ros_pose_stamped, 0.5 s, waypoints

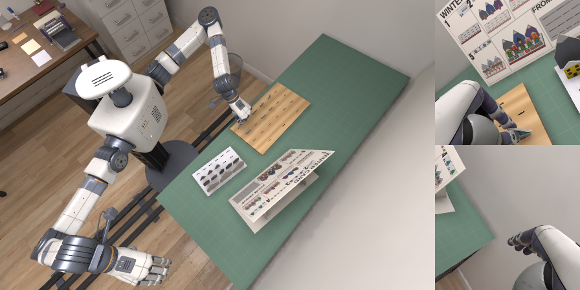R 402 -479 1164, 0 0 -100, 100 0 0, 96, tips 15 -12 123, 21 106 124, 4 106 125, -13 107 122, -28 104 102. L 499 164 934, 3 -2 -100, -92 38 -4, 0, tips 15 -38 125, 17 -51 125, 7 -44 63, -10 -43 57, -22 -42 52. Base. Camera 629 -346 1877, -19 35 -92, 94 32 -8
right_pose: {position: {x: 0.4018, y: -0.4785, z: 1.1641}, orientation: {x: 0.707, y: 0.707, z: -0.001, w: 0.000}}
right_gripper: {position: 0.0960}
right_thumb: {thumb_x: 0.0149, thumb_y: -0.0119, thumb_z: 0.1231}
right_index: {index_x: 0.0211, index_y: 0.1056, index_z: 0.1242}
right_middle: {middle_x: 0.0039, middle_y: 0.1062, middle_z: 0.1253}
right_ring: {ring_x: -0.0126, ring_y: 0.1067, ring_z: 0.1216}
right_little: {little_x: -0.0281, little_y: 0.1044, little_z: 0.1022}
left_pose: {position: {x: 0.4990, y: 0.1639, z: 0.9344}, orientation: {x: -0.557, y: 0.830, z: -0.016, w: 0.009}}
left_gripper: {position: 0.0000}
left_thumb: {thumb_x: 0.0151, thumb_y: -0.0383, thumb_z: 0.1252}
left_index: {index_x: 0.0173, index_y: -0.0511, index_z: 0.1254}
left_middle: {middle_x: 0.0065, middle_y: -0.0444, middle_z: 0.0634}
left_ring: {ring_x: -0.0105, ring_y: -0.0427, ring_z: 0.0569}
left_little: {little_x: -0.0220, little_y: -0.0418, little_z: 0.0519}
base: {forward: 0.0000, left: 0.0000, turn_left: 0.000}

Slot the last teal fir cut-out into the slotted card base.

right_pose: {position: {x: 0.4016, y: -0.4782, z: 1.1643}, orientation: {x: 0.707, y: 0.707, z: 0.000, w: 0.000}}
left_pose: {position: {x: 0.4745, y: 0.0008, z: 0.9161}, orientation: {x: -0.550, y: 0.835, z: -0.007, w: 0.001}}
left_thumb: {thumb_x: 0.0170, thumb_y: -0.0505, thumb_z: 0.1213}
left_index: {index_x: 0.0180, index_y: -0.0453, index_z: 0.1235}
left_middle: {middle_x: 0.0065, middle_y: -0.0445, middle_z: 0.0633}
left_ring: {ring_x: -0.0102, ring_y: -0.0425, ring_z: 0.0568}
left_little: {little_x: -0.0216, little_y: -0.0419, little_z: 0.0519}
base: {forward: -0.0001, left: -0.0001, turn_left: 0.000}
